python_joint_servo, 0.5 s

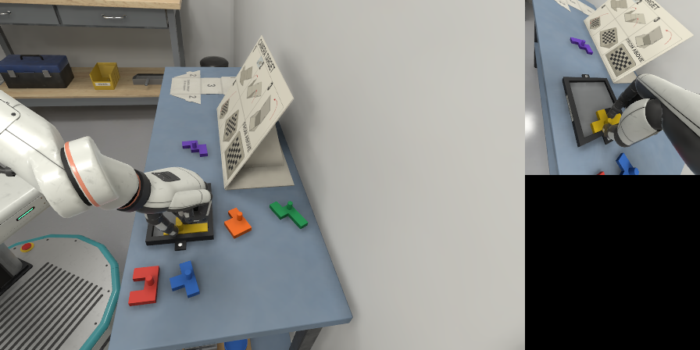R joints -4 21 101 30 64 -116, 610 179 841, 1 4 -100, 26 96 4, 4, tips 22 48 176, 23 84 178, 9 64 89, -14 61 80, -31 60 72. Torso joints 372. Base. Camera 887 -137 1352, -22 71 -67, 93 36 7
arm.servo_j([-0.063, 0.364, 1.759, 0.529, 1.115, -2.020])
arm.gripper.move(0.004)
arm.move_thumb(0.022, 0.048, 0.176)
arm.move_index(0.023, 0.084, 0.178)
arm.move_middle(0.009, 0.064, 0.089)
arm.move_ring(-0.014, 0.061, 0.080)
arm.move_little(-0.031, 0.060, 0.072)
torso.move(0.372)
base.move(0.000, 0.000, 0.000)

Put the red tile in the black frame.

arm.servo_j([-0.055, 0.335, 1.732, 0.484, 1.167, -1.994])
arm.gripper.move(0.006)
arm.move_thumb(0.022, 0.047, 0.176)
arm.move_index(0.022, 0.086, 0.178)
arm.move_middle(0.008, 0.062, 0.101)
arm.move_ring(-0.014, 0.059, 0.089)
arm.move_little(-0.030, 0.056, 0.084)
